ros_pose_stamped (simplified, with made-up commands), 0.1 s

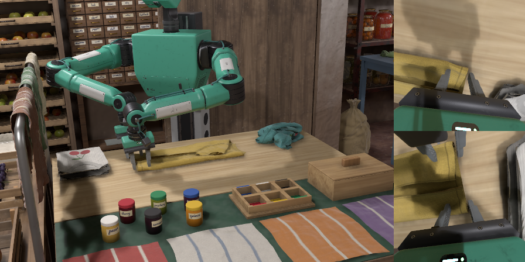R 556 47 803, 8 16 -98, 63 -77 -7, 44. L 645 128 803, -18 -5 -98, 62 -78 -8, 44. Base. Camera 2028 930 1462, -87 -36 -32, -37 93 -4
right_pose: {position: {x: 0.5558, y: 0.0473, z: 0.8026}, orientation: {x: -0.938, y: -0.333, z: -0.067, w: 0.063}}
right_gripper: {position: 0.0438}
left_pose: {position: {x: 0.6447, y: 0.1276, z: 0.8034}, orientation: {x: -0.939, y: -0.332, z: 0.095, w: 0.008}}
left_gripper: {position: 0.0440}
base: {forward: 0.0000, left: 0.0000, turn_left: 0.000}

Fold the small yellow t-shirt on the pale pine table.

right_pose: {position: {x: 0.5560, y: 0.0475, z: 0.8010}, orientation: {x: -0.938, y: -0.333, z: -0.067, w: 0.063}}
left_pose: {position: {x: 0.6448, y: 0.1282, z: 0.8022}, orientation: {x: -0.939, y: -0.331, z: 0.095, w: 0.007}}
base: {forward: 0.0001, left: -0.0001, turn_left: 0.000}
